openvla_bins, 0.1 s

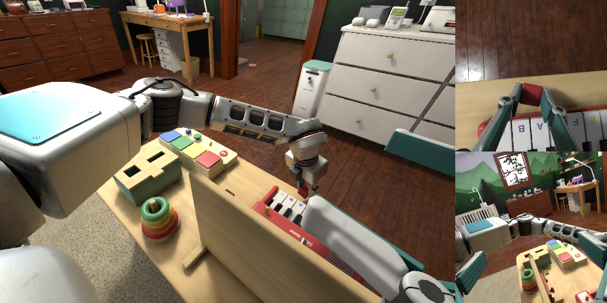R 115 13 177, -62 -45 64, 78 -34 52, 144. L 262 119 668, 31 59 75, 54 54 -64, 33. Camera 1088, 0 -77 -64

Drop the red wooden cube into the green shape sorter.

128 128 128 128 128 128 255 120 115 118 128 127 128 45
